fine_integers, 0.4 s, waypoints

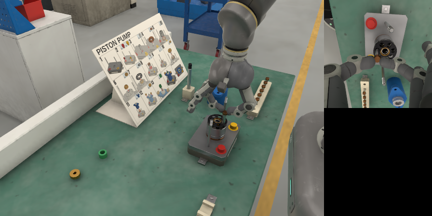R 323 -193 142, 0 0 -100, 99 -14 0, 7, tips 0 -17 158, 30 95 176, 0 13 161, -30 95 176. Base. Camera 270 418 609, 30 -73 -61, -93 -37 -1
32273,-19303,14188,23726,20572,-68,701,0,-1749,15833,3034,9487,17619,0,1283,16063,-3034,9522,17593,0,0,0

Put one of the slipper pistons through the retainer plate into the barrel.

32273,-19210,13603,23719,20563,-75,0,0,-1097,15512,3034,9529,17601,0,262,15515,-3034,9482,17611,0,-1,0
